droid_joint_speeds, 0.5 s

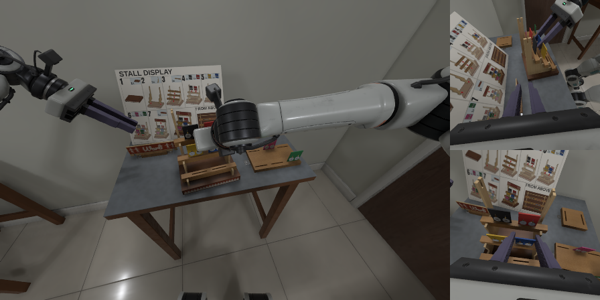R joints 100 18 -97 113 -126 76 85, 516 37 928, 66 21 -72, 30 -95 0, 53. L joints 69 57 -45 72 -68 93 -61, 545 301 972, 15 -69 -70, -98 -22 0, 20. Torso joints 274. Base. Head 1 44. Camera 152 1 1247, 72 1 -69, 1 -100 0

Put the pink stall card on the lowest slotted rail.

[0.05, 0.01, 0.06, 0.03, 0.08, 0.05, -0.02, 0.59, 0.00, 0.00, 0.00, 0.00, 0.00, 0.00, 0.00, 0.85, 0.000, 0.000, 0.000, 0.000, 0.00, 0.00]
